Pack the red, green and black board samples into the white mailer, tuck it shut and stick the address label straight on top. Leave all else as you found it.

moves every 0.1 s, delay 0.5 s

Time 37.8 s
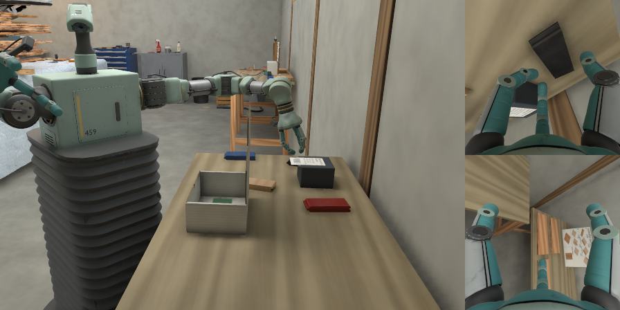C518 R401534421571546446458467416142t500418647i571541647m429541647e290520448 L561609596530594487539500592055t500574648i513492647m485492648e490556651

Lt500506498
Lt500506498
Lt500504498
hold
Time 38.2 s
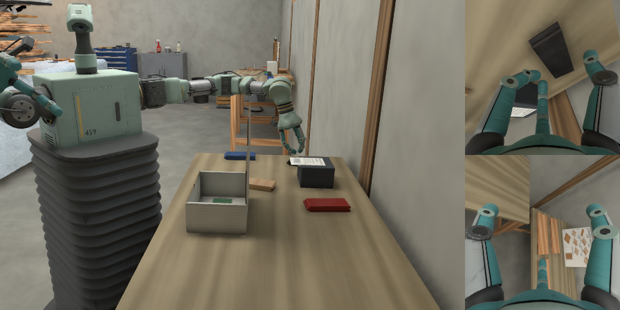C518 R401534421571546446458467416142t500418647i571541647m429541647e290520448 L561609596530594487539500592053t500579648i510494647m489494647e490556651

hold
hold
L499498500
L499498499
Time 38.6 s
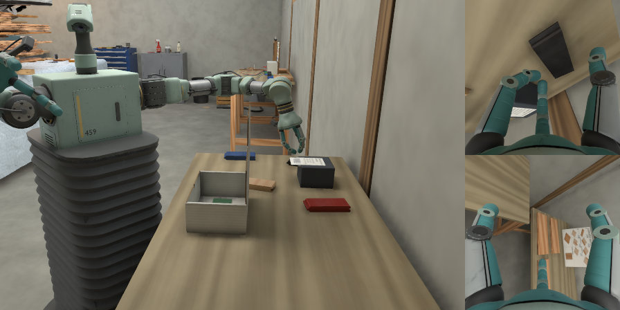C518 R401534421571546446458467416142t500418647i571541647m429541647e290520448 L561609596530594487539500592058t500587645i510494647m490494647e490556651

hold
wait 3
L502505499
L506511498
L509517497
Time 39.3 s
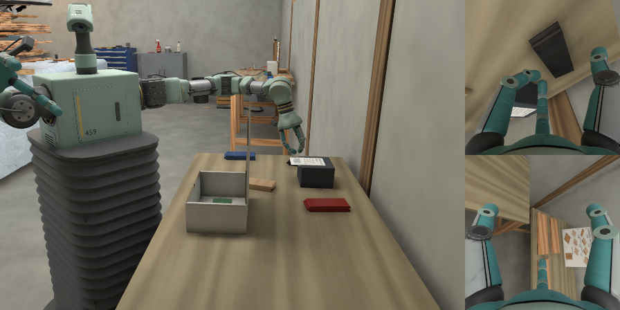C518 R401534421571546446458467416142t500418647i571541647m429541647e290520448 L561609596530594487539500592058t500588645i510494647m490494647e490556651

L511520497
L510521497
L509521497
L506519497
L505517498
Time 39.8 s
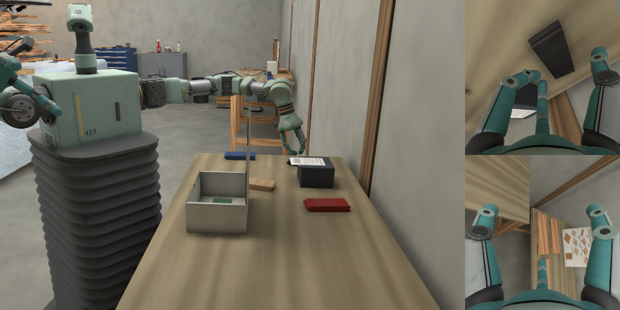C518 R401534421571546446458467416142t500418647i571541647m429541647e290520448 L562612595530594487539500592058t500588645i510494647m490494647e492556649

L503511498
hold
hold
hold
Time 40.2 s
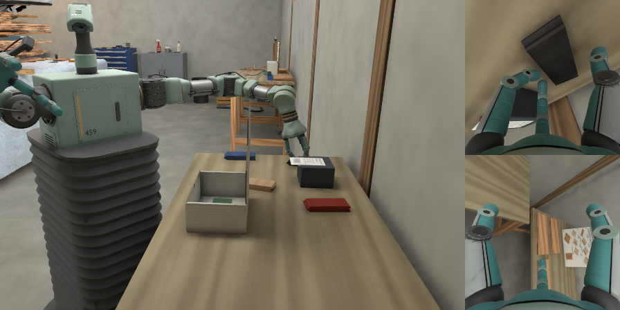C518 R401534421571546446458467416142t500418647i571541647m429541647e290520448 L565619594530595487539500592058t500588645i510494647m490494647e494556647

hold
Lt500498500
Lt500486506
Lt500486506
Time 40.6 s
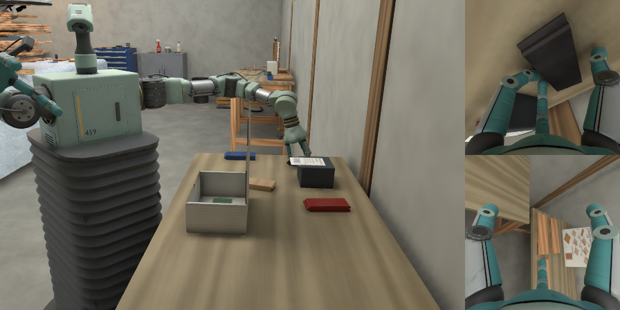C518 R401534421571546446458467416142t500418647i571541647m429541647e290520448 L566622594530594487539500592058t500588645i510494647m490494647e495556646

Lt500485505
Lt500485504
Lt500487503
Lt500485502
Lt500485502
Lt500484501i500503499m500503499
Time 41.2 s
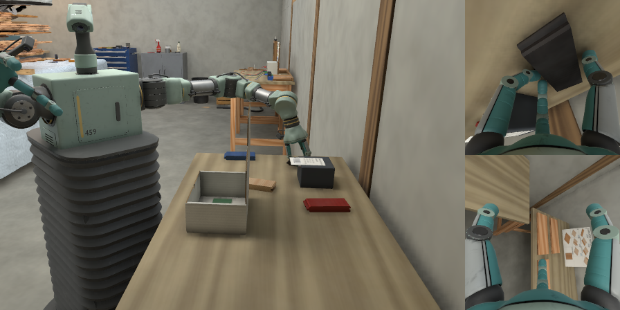C518 R401534421571546446458467416142t500418647i571541647m429541647e290520448 L566622594530594487539500592049t500573651i510494647m490494647e495556646

Lt500484501i501506498m501506498
Lt500485501i500508498m501508498
Lt500484500i499508497m502509496
Li497509497m504510496
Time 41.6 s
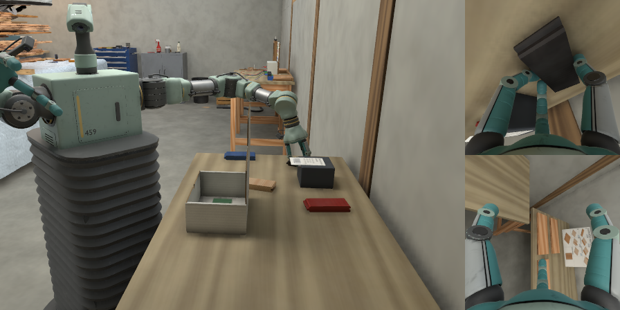C518 R401534421571546446458467416142t500418647i571541647m429541647e290520448 L566622594530594487539500592042t500561653i510491647m490492647e495556646

hold
L499496500
L499487500
L498475500
L495459499500501500500
L488448496501503500500
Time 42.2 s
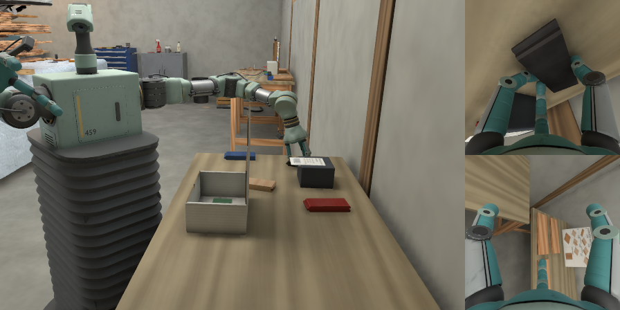C518 R401534421571546446458467416142t500418647i571541647m429541647e290520448 L566622594530594487539500592041t500558653i510490647m490491647e495556646

L474445491501506500500
L460447485501508501500
L448452481501511501500
L442454479502513502500
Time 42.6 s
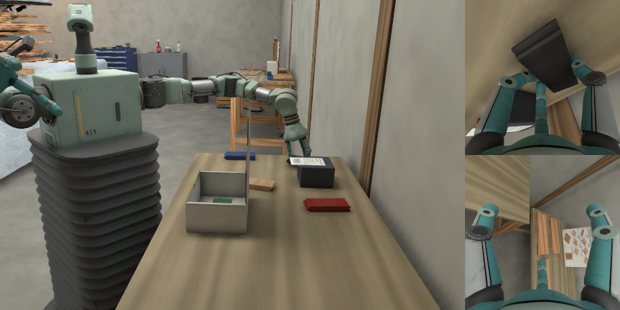C518 R401534421571546446458467416142t500418647i571541647m429541647e290520448 L566618594530594487539500592041t500558653i510490647m490491647e495556646

Re501498500 L439456478502515502500e495501505
L438457478502516502500e499501501
L438458476501518502500
L438460475501519502500
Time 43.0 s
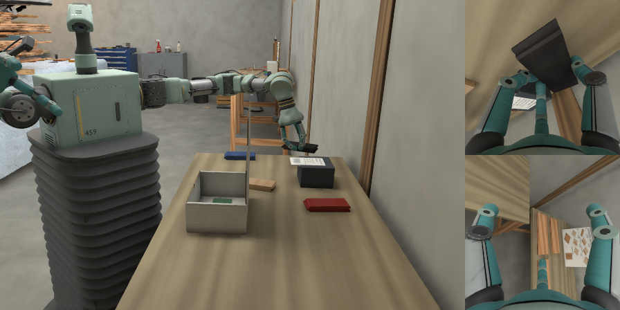C518 R401534421571546446458467416142t500418647i571541647m429541647e290520448 L559602591529595486545500589041t500558653i510490647m490491647e493555648

L438461472501520502500
L439462470501520502500
L439464466501521502500
L441467462500521502500
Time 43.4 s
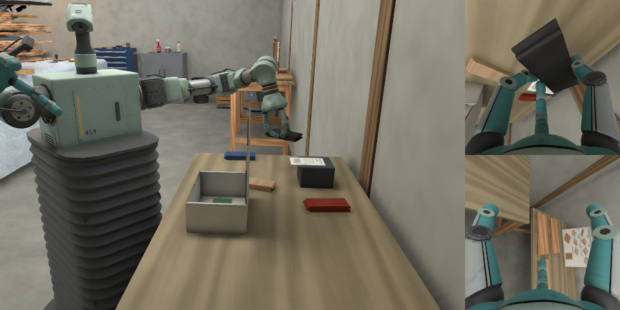C518 R401534421571546446458467416142t500418647i571541647m429541647e290520448 L538588583525595483560499580041t500558653i510490647m490491647e491555650

L442471458500522502500
L444474454500522501500
L446479449500522501500e530472452
L449483445499521501500
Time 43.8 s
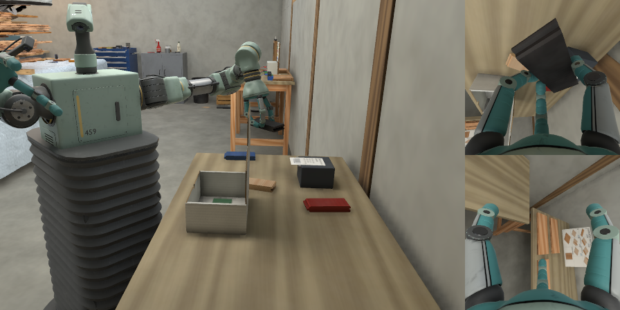C518 R401534421571546446458467416142t500418647i571541647m429541647e290520448 L519576574519596479575499566041t500558653i510490647m490491647e494552647

L454490440498521501500
L459497437498520501500
L466506433498520501500
L472514432498519501500
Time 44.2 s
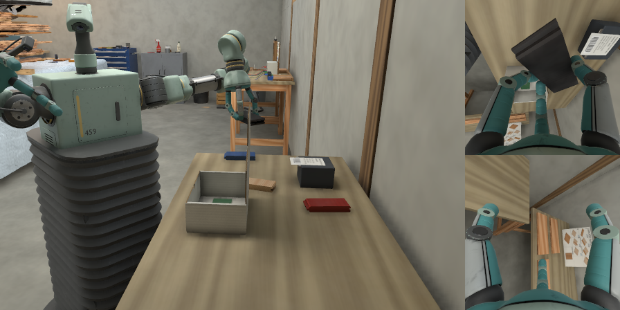C518 R401534421571546446458467416142t500418647i571541647m429541647e290520448 L502568560513596476588499547041t500558653i510490647m490491647e503545635

L480522432498518500500
L487529433497517500500
L493534434497516500500
L498538436497515500500
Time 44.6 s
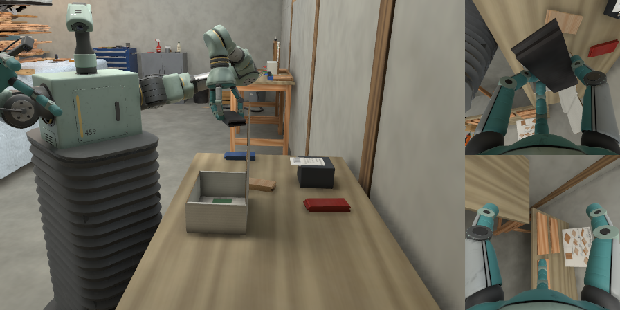C518 R401534421571546446458467416142t500418647i571541647m429541647e290520448 L489566541507596473596500527041t500558653i510490647m490491647e511537615

L501541439497513499500
L502542444497511499500
L501540458498508499500
L501535473
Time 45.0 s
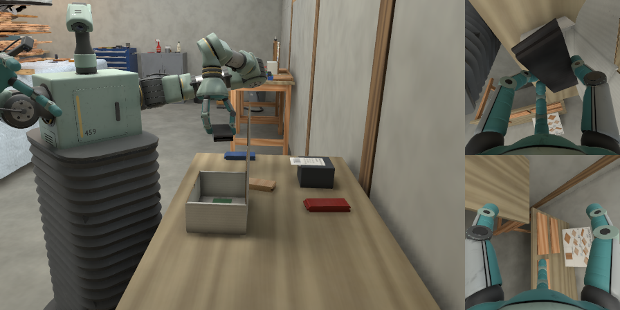C518 R401534421571546446458467416142t500418647i571541647m429541647e290520448 L484574519502595470600501508041t500558653i510490647m490491647e517539595

L501523487
hold
hold
L500500501499500500500
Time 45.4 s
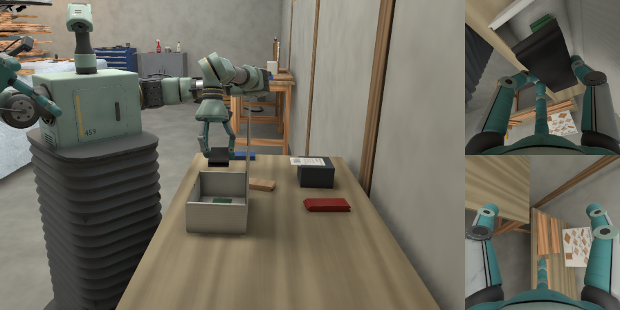C518 R401534421571546446458467416142t500418647i571541647m429541647e290520448 L484585503498595468600501496041t500558653i510490647m490491647e518544583

hold
hold
L499507501
L499516501
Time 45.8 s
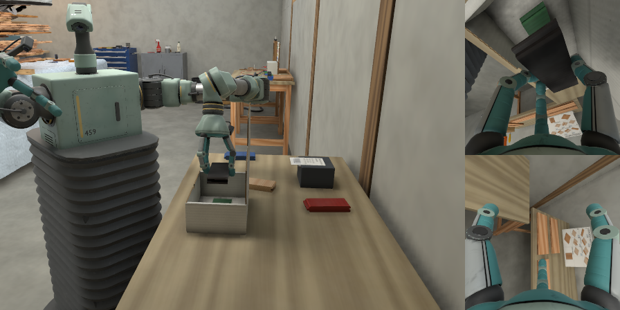C518 R401534421571546446458467416142t500418647i571541647m429541647e290520448 L484593497497595468600500493041t500558653i510490647m490491647e518550577

L499527501
L499534501499499500500e500519502
L499538502
L499539502
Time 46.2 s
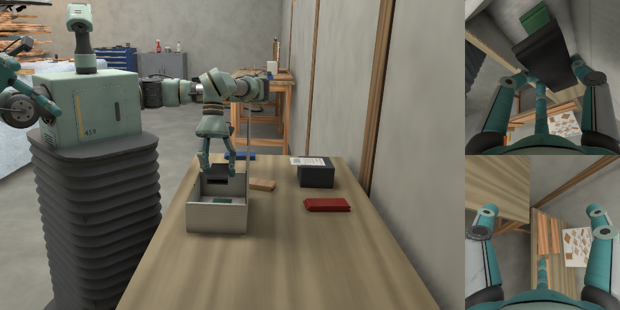C518 R401534421571546446458467416142t500418647i571541647m429541647e290520448 L484593497497594467600500493041t500558653i510490647m490491647e518551578

L499535502
L499530501
L500523501
L500517501
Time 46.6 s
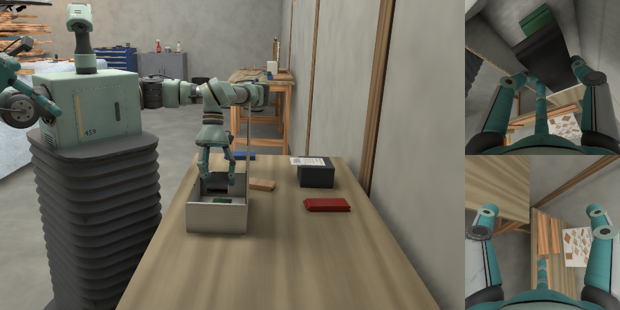C518 R401534421571546446458467416142t500418647i571541647m429541647e290520448 L484603497497594467600500494041t500558653i510490647m490491647e518556578

L500510501
hold
hold
hold
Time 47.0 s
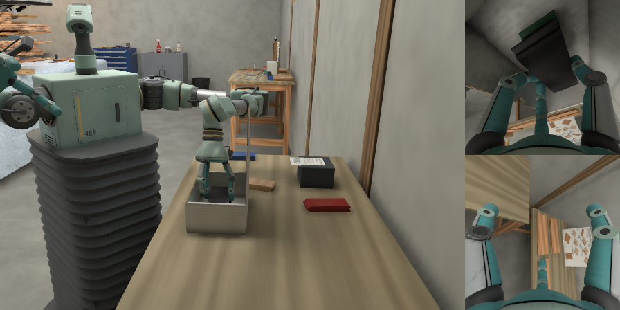C518 R401534421571546446458467416142t500418647i571541647m429541647e290520448 L484613497497594466600501494041t500558653i510490647m490491647e518562579

hold
hold
hold
L500499502
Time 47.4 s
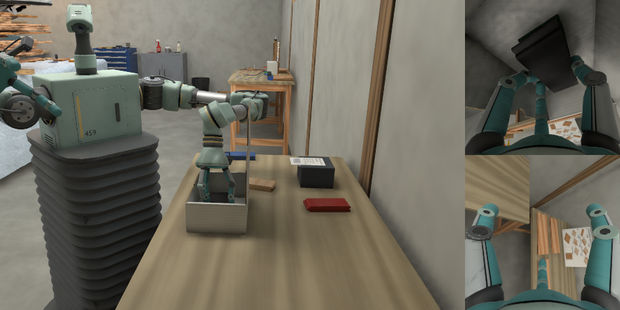C518 R401534421571546446458467416142t500418647i571541647m429541647e290520448 L484616497497594466600501494041t500558653i510490647m490491647e518564579

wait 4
Lt500514498i504498500m496498500
Lt500513498i504499500m496499500
Lt500513497i505500500m495500500
Lt500510497i505500500m495500500
Lt500503498i505499500m496499500
Lt500502498i505498500m495498500
